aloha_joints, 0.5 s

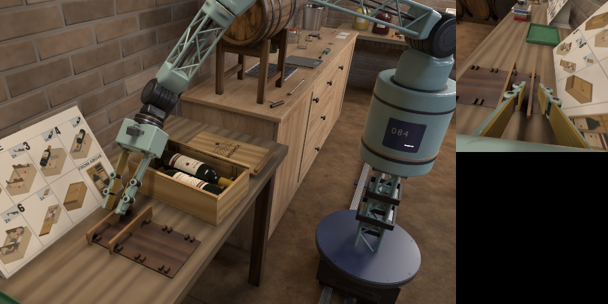R joints 49 69 74 84 32 58, 889 -706 67, 70 0 -71, -1 -100 -1, 35. Torso joints 241. Camera 1475 -87 730, -78 -36 -52, -44 90 3
[0.850, 1.207, 1.294, 1.470, 0.561, 1.019, 0.20, 0.241]

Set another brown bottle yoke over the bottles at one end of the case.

[0.842, 1.243, 1.268, 1.508, 0.552, 0.986, 0.20, 0.241]
